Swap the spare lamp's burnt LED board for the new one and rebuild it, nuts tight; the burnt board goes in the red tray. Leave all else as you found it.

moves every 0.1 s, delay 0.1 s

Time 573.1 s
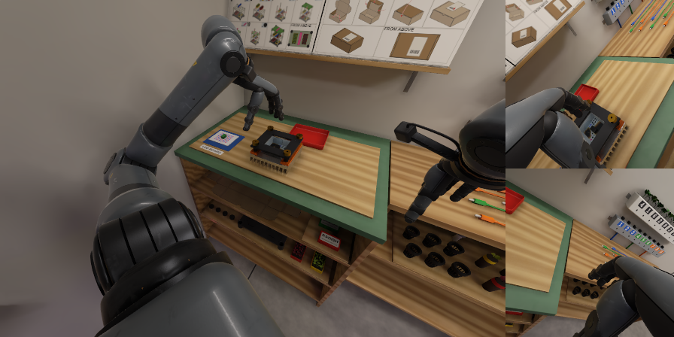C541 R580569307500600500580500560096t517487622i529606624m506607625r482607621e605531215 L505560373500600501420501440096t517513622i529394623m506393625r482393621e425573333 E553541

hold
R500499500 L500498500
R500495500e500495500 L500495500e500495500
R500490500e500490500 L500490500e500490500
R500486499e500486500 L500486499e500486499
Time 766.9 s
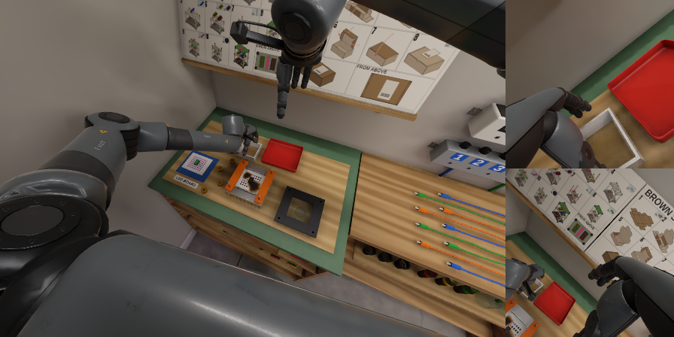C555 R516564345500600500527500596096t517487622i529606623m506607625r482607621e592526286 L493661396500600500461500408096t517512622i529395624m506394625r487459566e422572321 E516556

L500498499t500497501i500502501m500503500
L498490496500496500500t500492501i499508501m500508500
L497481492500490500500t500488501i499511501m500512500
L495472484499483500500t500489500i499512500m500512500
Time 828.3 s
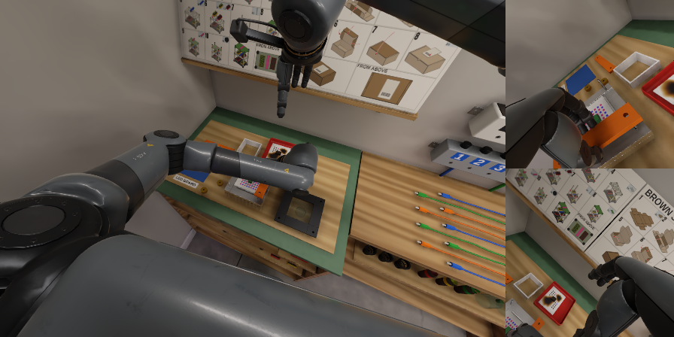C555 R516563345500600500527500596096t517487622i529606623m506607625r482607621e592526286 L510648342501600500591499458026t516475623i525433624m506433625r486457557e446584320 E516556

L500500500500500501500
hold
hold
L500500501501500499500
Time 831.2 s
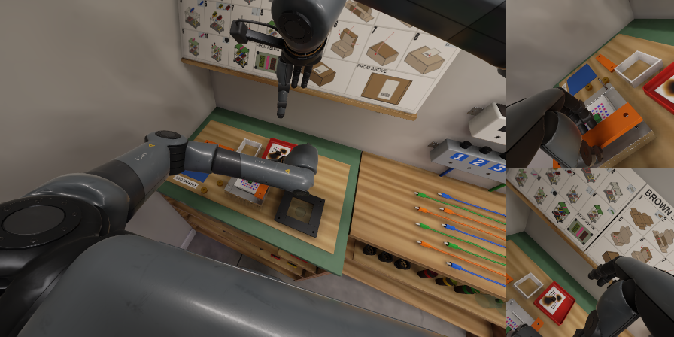C555 R516563345500600500527500596096t517487622i529606623m506607625r482607621e592526286 L510650342500600500592500460026t516475624i525433624m506433625r486457557e447584320 E516556

L500505500
L500505500
L500506500
L500500500
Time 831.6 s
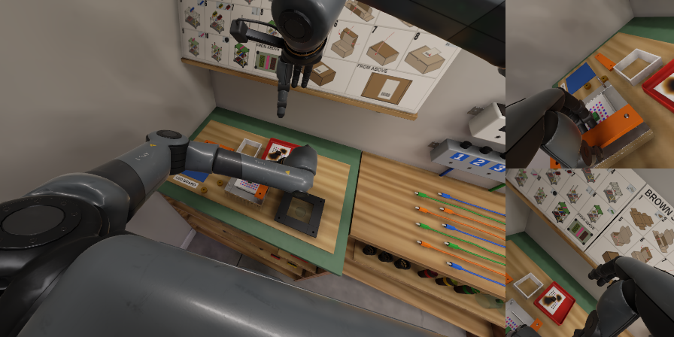C555 R516563345500600500527500596096t517487622i529606623m506607625r482607621e592526286 L510652342500600500592500460026t516476624i525433624m506433624r486457557e447584320 E516556

L500499499
L500500500
hold
hold
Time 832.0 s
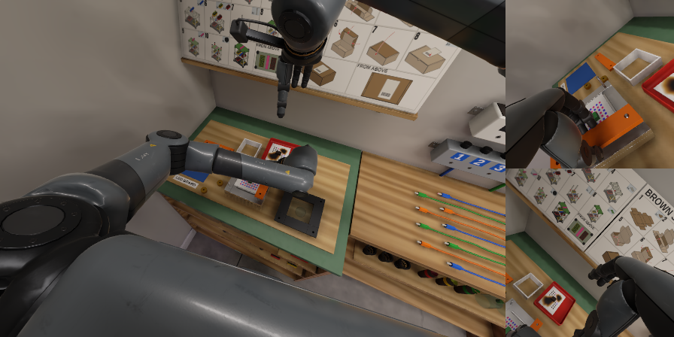C555 R516563345500600500527500596096t517487622i529606623m506607625r482607621e592526286 L510651342500600500592500460026t516476624i525433624m506433624r486457557e447584320 E516556

hold
hold
hold
L500500500500501500500
hold
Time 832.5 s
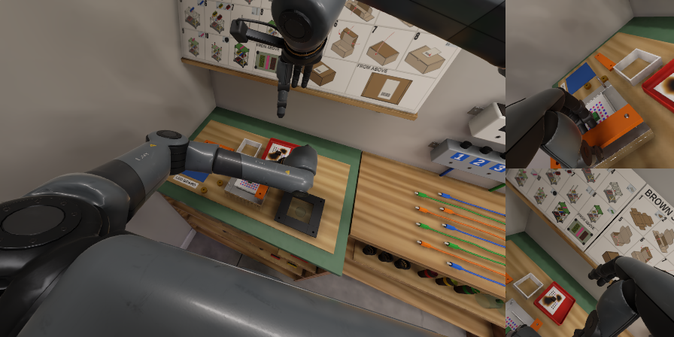C555 R516563345500600500527500596096t517487622i529606623m506607625r482607621e592526286 L510651342500600500591500459026t516476624i525433624m506433624r486457557e447584320 E516556

L499500500
L499501500
L499501499
L500501498
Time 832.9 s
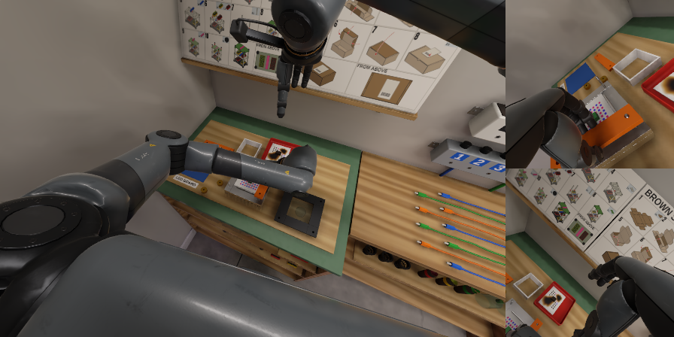C555 R516563345500600500527500596096t517487622i529606623m506607625r482607621e592526286 L510652342500600500591500459026t516476624i525433624m506433624r486457557e447584320 E516556

L501501499
hold
L501501500
L501503500
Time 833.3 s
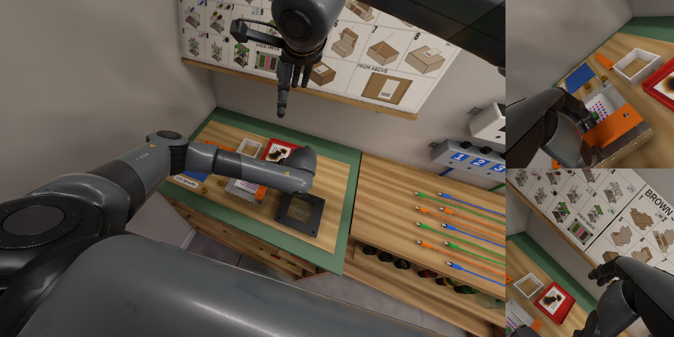C555 R516563345500600500527500596096t517487622i529606623m506607625r482607621e592526286 L510652342500600500591500459026t516475624i525433624m506433624r486457557e447584320 E516556

L501504500
L500505499
L500507499t504474492m500513495
L500500500
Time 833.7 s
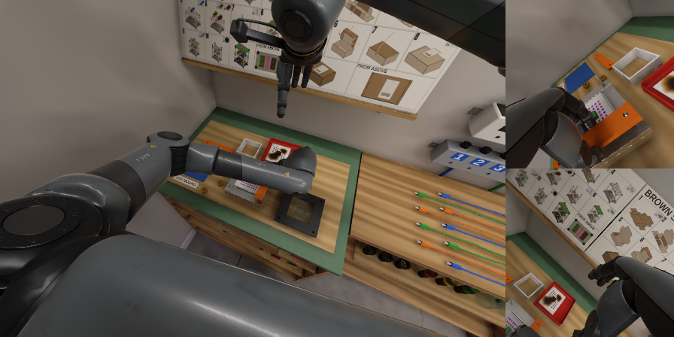C555 R516563345500600500527500596096t517487622i529606623m506607625r482607621e592526286 L510653342500600500591500459026t516475624i525433624m506433624r486457557e448585320 E516556

hold
hold
hold
hold
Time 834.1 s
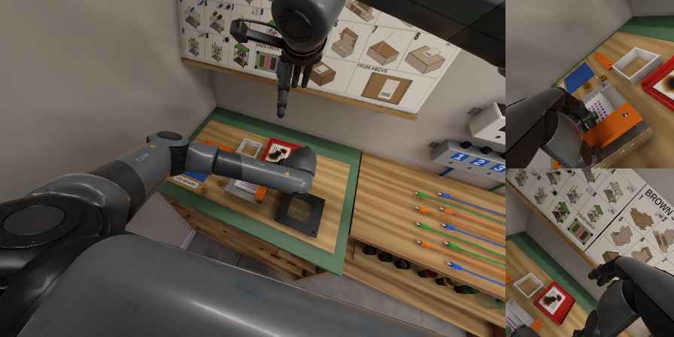C555 R516563345500600500527500596096t517487622i529606623m506607625r482607621e592526286 L510653342500600500591500459026t516475624i525433624m506433625r486457557e447585319 E516556

hold
L501500500
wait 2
L501500499
L502501499
L502501500
L502502500
L501502500
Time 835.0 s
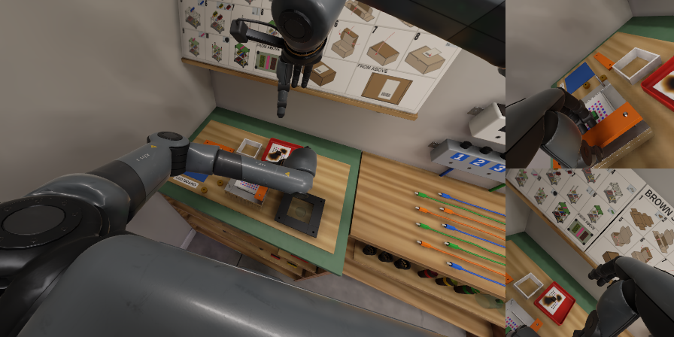C555 R516563345500600500527500596096t517487622i529606623m506607625r482607621e592526286 L510653342500600500591500459026t516475624i525433624m506433625r486457557e448585319 E516556

L501503501
L501503500
L500500500
hold
hold
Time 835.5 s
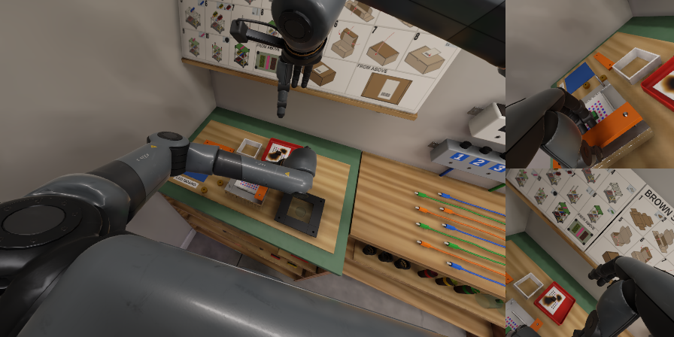C555 R516563345500600500527500596096t517487622i529606623m506607625r482607621e592526286 L510653342500600500591500459026t516475624i525433624m506433625r486457557e447585319 E516556

hold
hold
hold
hold
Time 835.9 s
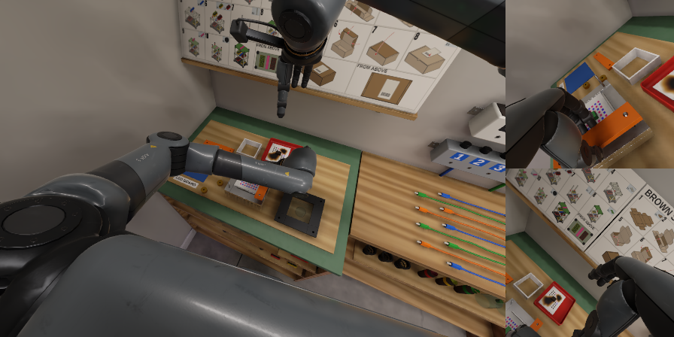C555 R516563345500600500527500596096t517487622i529606623m506607625r482607621e592526286 L510653342500600500591500459026t516475624i525433624m506433625r486457557e447585319 E516556

hold
L499500500
L499501500500499500500
L500501499
hold
L501501499
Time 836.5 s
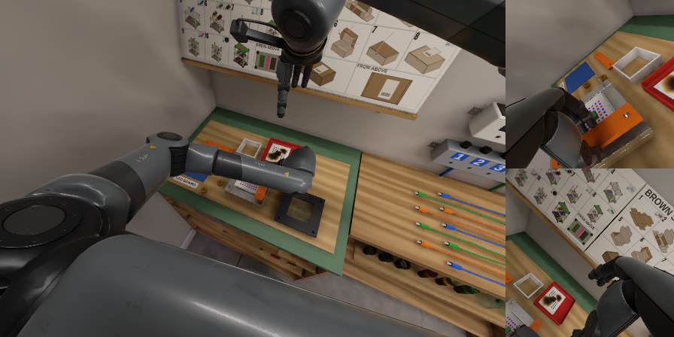C555 R516563345500600500527500596096t517487622i529606623m506607625r482607621e592526286 L510653342500600500592500460026t517475624i525433624m506433625r486457557e447585319 E516556

hold
L501501500
hold
L500501500
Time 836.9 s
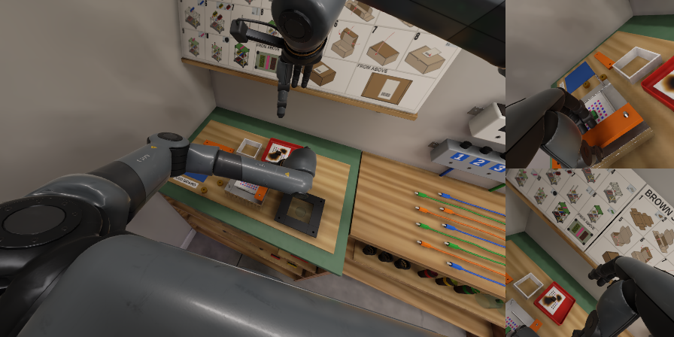C555 R516563345500600500527500596096t517487622i529606623m506607625r482607621e592526286 L510654342500600500591500460026t516475624i525433624m506433625r486457557e448585319 E516556

L500503500
L500505500
L500506499
L500506499
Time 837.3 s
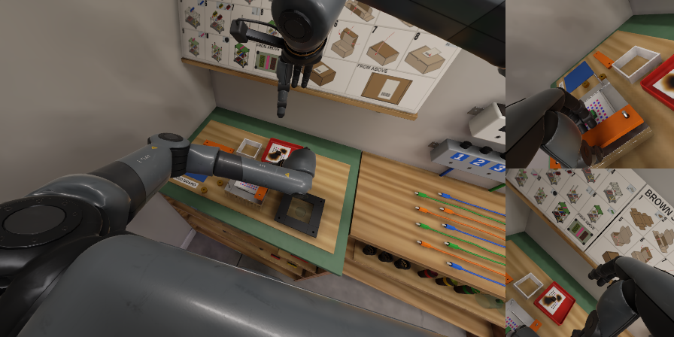C555 R516563345500600500527500596096t517487622i529606623m506607625r482607621e592526286 L510655342500600500591500460026t516475624i525433624m506433624r486457557e448586319 E516556

L500500500
hold
L500497500
hold
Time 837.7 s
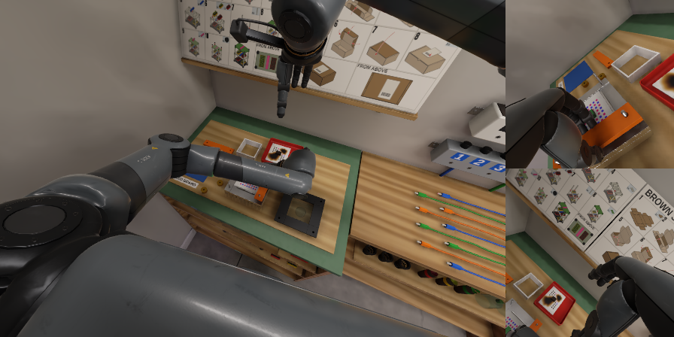C555 R516563345500600500527500596096t517487622i529606623m506607625r482607621e592526286 L510655342500600500591500460026t516475624i525433624m506433625r486457557e448586319 E516556

hold
hold
L500493499
L500486499
L500484500
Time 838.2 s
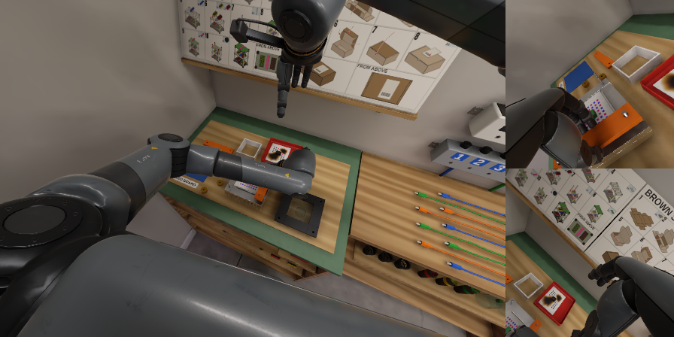C555 R516563345500600500527500596096t517487622i529606623m506607625r482607621e592526286 L510653342500600500591500460026t516475624i525433624m506433625r486457557e447585319 E516556

L500486500e498491505
L500492500e499492505
L500497500500500500500e499496502
hold
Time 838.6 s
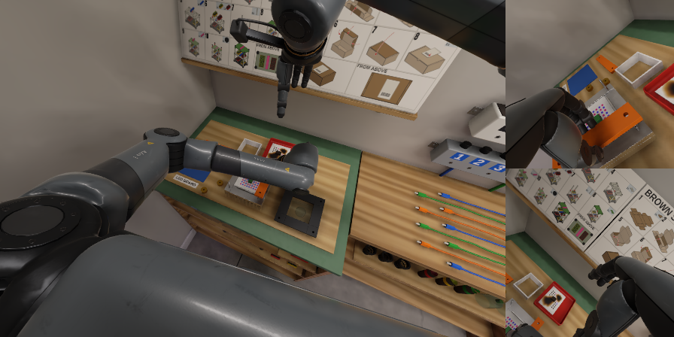C555 R516563345500600500527500596096t517487622i529606623m506607625r482607621e592526286 L510648342500600500591500460026t517475624i525433624m506433625r486457557e446583321 E516556

hold
hold
L499501500501501499500
L498502501501502498500
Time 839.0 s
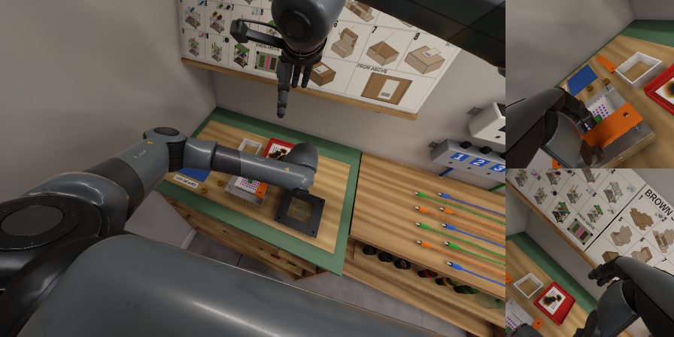C555 R516563345500600500527500596096t517487622i529606623m506607625r482607621e592526286 L510648342500600500591500459026t517475624i525433624m506433625r486457557e446583321 E516556

L498503501
L500504500
L500505500
L500505500
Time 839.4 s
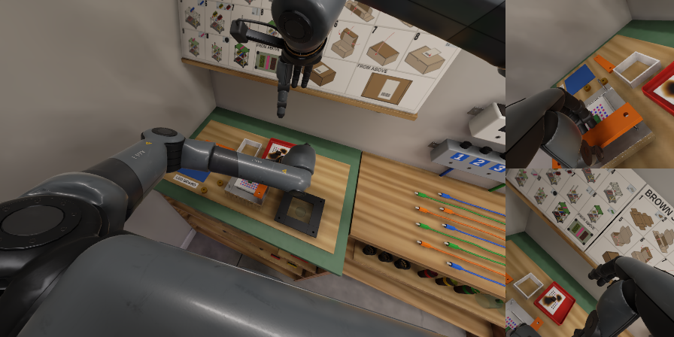C555 R516563345500600500527500596096t517487622i529606623m506607625r482607621e592526286 L509650342502600501591499458026t517475624i525433624m506433625r486457557e445583320 E516556

L500505500
L500505500
L500505500
L500500500
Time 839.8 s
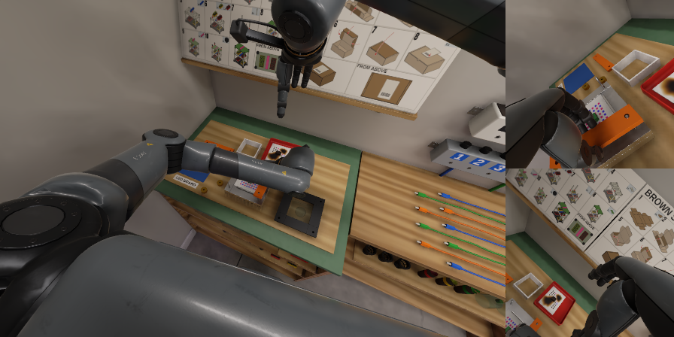C555 R516563345500600500527500596096t517487622i529606623m506607625r482607621e592526286 L509652342502600501591499458026t517476624i525433624m506433624r486457557e446584320 E516556

hold
hold
hold
hold
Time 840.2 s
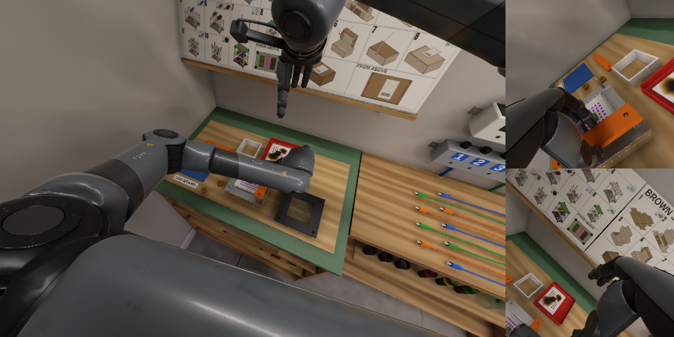C555 R516563345499600500527500596096t517487622i529606623m506607625r482607621e592526286 L509652342502600501591499458026t517476624i525433624m506433624r486457557e445584320 E516556

hold
hold
hold
L500499500501500500500
hold
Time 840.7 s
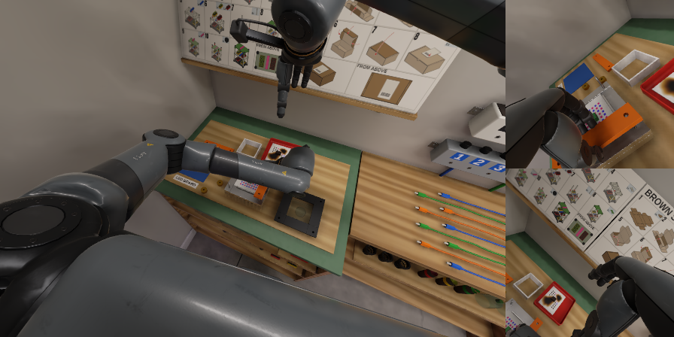C555 R516563345499600500527500596096t517487622i529606623m506607625r482607621e592526286 L509652342502600501591499458026t517476624i525433624m506433624r486457557e445584320 E516556

L499500500
L499501499
L499502499
hold
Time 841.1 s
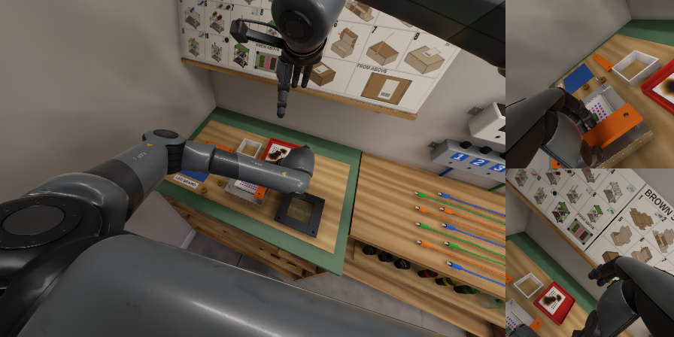C555 R516563345499600500527500596096t517487622i529606623m506607625r482607621e592526286 L509652342502600502591499458026t517476624i525433624m506433624r486457557e445584320 E516556

L500501499
L500501499
L500501500
L500502501
